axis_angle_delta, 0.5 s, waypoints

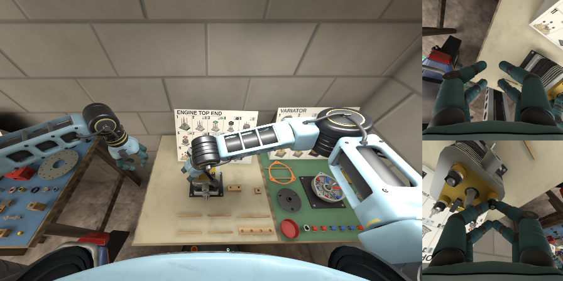R 380 68 1022, 24 24 -94, -68 73 1, 8, tips 18 -12 131, 19 12 131, -19 5 129, -19 -7 128. L 398 287 1051, -1 0 -100, 43 -90 0, 19, tips 19 18 131, 19 -17 131, -19 -17 131, -19 17 131. Base. Head 0 52. Camera 129 3 1526, 62 0 -79, 0 -100 0

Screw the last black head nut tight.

right position: -1.7 0.4 0.0; rotation: 0.00 0.00 1.00 66.2; gripper: 1.5; thumb: 0.0 -0.3 0.0; index: 0.0 0.3 0.0; middle: 0.0 0.3 0.0; ring: 0.0 -0.3 0.0
left position: 0.0 -0.1 0.0; gripper: 2.0; thumb: 0.0 0.1 0.0; index: 0.0 0.0 0.0; middle: 0.0 0.0 0.0; ring: 0.0 0.0 0.0
base: 0.0 0.0 0.0
